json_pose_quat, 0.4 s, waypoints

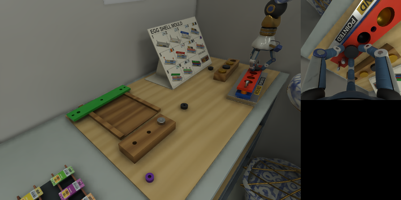R 379 -38 84, 0 0 -100, 95 30 0, 40, tips 0 -27 147, 25 15 147, -23 15 147. Base. Camera 204 861 425, 60 -58 -55, -72 -69 -5
{"arm": {"position": [0.379, -0.038, 0.084], "rotation": [0.001, 0.593, 0.805, 0.001], "gripper": 0.040, "thumb": [0.000, -0.027, 0.147], "index": [0.025, 0.015, 0.147], "middle": [-0.023, 0.015, 0.147]}, "base": [0.000, 0.000, 0.000]}

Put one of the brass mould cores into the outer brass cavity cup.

{"arm": {"position": [0.379, -0.038, 0.089], "rotation": [0.001, 0.598, 0.801, 0.001], "gripper": 0.044, "thumb": [0.000, -0.028, 0.147], "index": [0.027, 0.016, 0.147], "middle": [-0.025, 0.016, 0.147]}, "base": [0.000, -0.001, 0.000]}
